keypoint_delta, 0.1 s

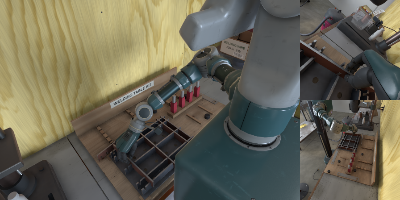R -134 674 456, -8 99 -7, -71 -11 -70, 1, tips 15 39 124, 24 55 125, 6 55 125, -10 41 57, -21 40 52. Base. Camera 749, -4 62 79, 100 6 0

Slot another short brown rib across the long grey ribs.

R501498501496500497502501503t501521491i498490495m500489494r500500500l500501499 B500500500
